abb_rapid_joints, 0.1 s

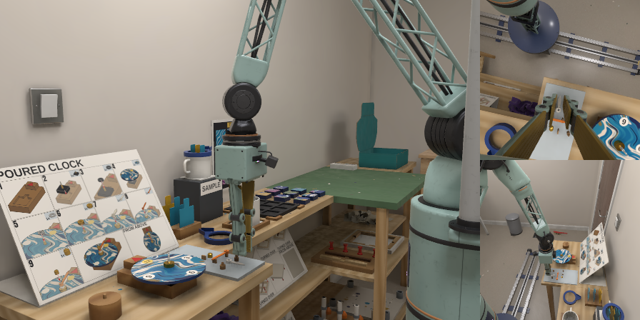R joints -40 33 132 2 15 33, 453 363 861, 0 1 -100, -10 99 1, 18. Torso joints 89. Camera -109 1240 1212, 54 -83 -14, -84 -54 -1
MoveAbsJ [-40.4,32.5,131.9,1.6,15.4,33.0], vmax, fine, tool0;
g_MoveTo 17.9;
Set_torso [88.9];

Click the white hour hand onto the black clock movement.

MoveAbsJ [-40.5,32.9,131.7,1.2,15.5,32.3], vmax, fine, tool0;
